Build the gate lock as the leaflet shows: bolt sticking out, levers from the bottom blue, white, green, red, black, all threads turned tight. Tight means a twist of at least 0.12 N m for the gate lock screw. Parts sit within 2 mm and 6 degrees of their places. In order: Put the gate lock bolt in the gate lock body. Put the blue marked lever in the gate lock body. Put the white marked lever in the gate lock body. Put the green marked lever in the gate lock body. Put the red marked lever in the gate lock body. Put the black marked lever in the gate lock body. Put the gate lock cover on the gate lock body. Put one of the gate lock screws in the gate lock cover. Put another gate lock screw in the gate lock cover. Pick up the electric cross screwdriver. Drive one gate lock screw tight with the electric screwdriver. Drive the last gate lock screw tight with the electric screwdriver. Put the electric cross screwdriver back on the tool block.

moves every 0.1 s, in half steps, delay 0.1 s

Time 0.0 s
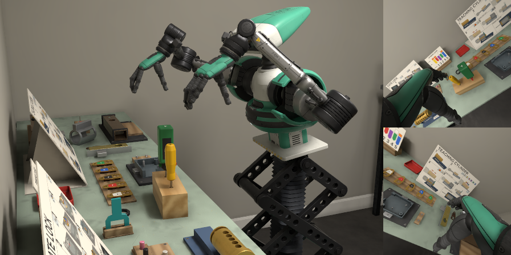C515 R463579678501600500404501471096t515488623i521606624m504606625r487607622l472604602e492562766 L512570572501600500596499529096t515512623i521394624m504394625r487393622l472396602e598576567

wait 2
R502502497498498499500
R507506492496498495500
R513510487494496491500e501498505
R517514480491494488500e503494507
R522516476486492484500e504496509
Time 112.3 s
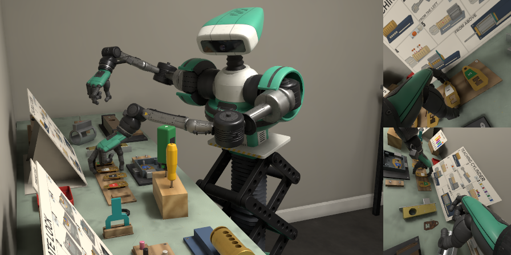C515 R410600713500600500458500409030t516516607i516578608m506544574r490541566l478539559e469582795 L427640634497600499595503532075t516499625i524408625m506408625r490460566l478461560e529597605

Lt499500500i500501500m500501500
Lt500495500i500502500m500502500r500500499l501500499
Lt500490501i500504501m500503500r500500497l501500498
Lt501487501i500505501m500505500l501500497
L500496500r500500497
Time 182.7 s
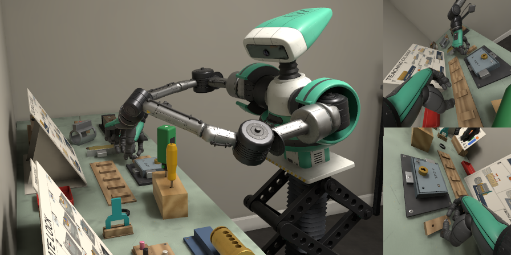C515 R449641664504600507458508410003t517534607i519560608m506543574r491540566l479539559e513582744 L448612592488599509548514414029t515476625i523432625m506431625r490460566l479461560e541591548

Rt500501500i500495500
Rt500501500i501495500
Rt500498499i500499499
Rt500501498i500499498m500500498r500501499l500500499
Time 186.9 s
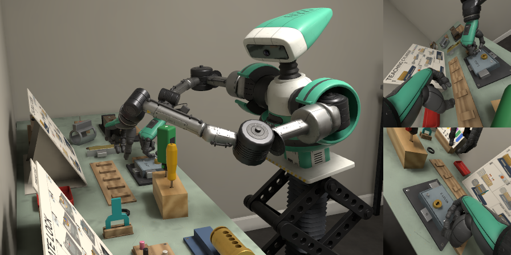C515 R468635647507600505429508430000t517535606i519555607m506543569r490541561l478540555e511580742 L448612592488599509548514414029t515476625i523432625m506431625r490460566l479461560e541591548

hold
hold
R502500501
R502494501
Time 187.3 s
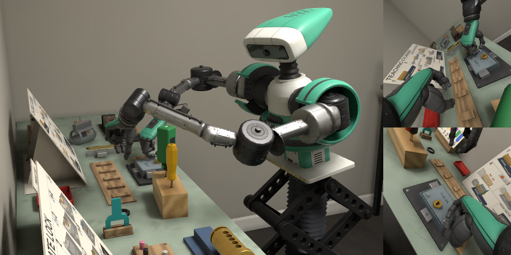C515 R468635647507600505429508430000t517535606i519555607m506543569r490541561l478540555e511580742 L448612592488599509548514414029t515476625i523432625m506431625r490460566l479461560e541591548

R502488501
R500484500
hold
hold
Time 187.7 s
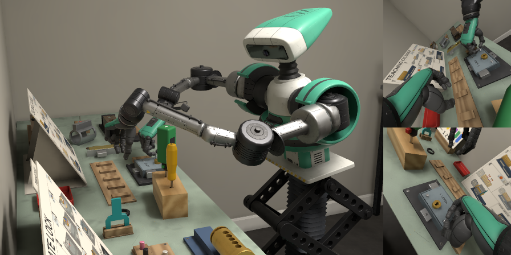C515 R468633647507600505429509430000t517535606i519554607m506543569r490541561l478540555e511579742 L448612592488599509548514414029t515476625i523432625m506431625r490460566l479461560e541591548

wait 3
R500502500
R500506500
R500508500
R500508500
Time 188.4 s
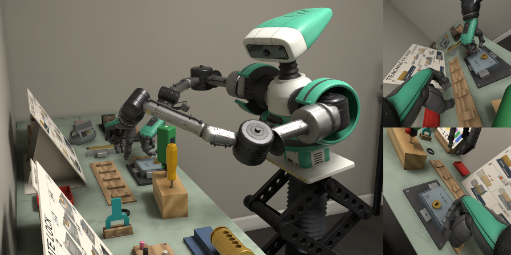C515 R468634647507600505429509430000t517535606i519554607m506543569r490541561l478540555e511579742 L448612592488599509548514414029t515476625i523432625m506431625r490460566l479461560e541591548

hold
hold
hold
R502502501
R502506501
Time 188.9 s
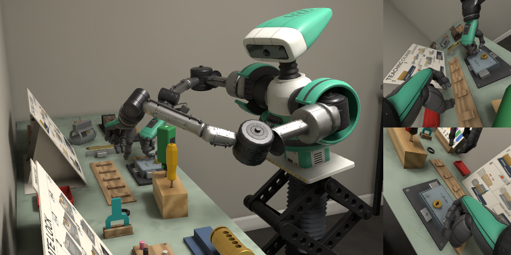C515 R468635647507600505429509430000t517535606i519554607m506543569r490541561l478540555e511580742 L448612592488599509548514414029t515476625i523432625m506431625r490460566l479461560e541591548

R502508501
hold
R500502500
hold
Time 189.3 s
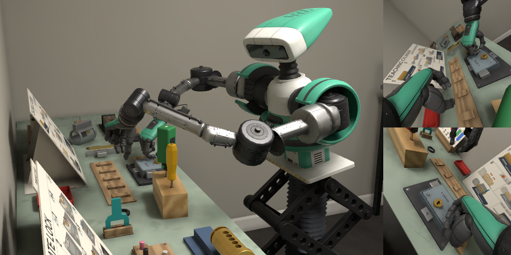C515 R468636647507600505429509430000t517535606i519554607m506543569r490541561l478540555e511580742 L448612592488599509548514414029t515476625i523432625m506431625r490460566l479461560e541591548

hold
Ri500498500
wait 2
Rt500501499i500499499 Lt500505500i500494501m500495500
Rt500500499i500500499 Lt500510500i500489501m500489500
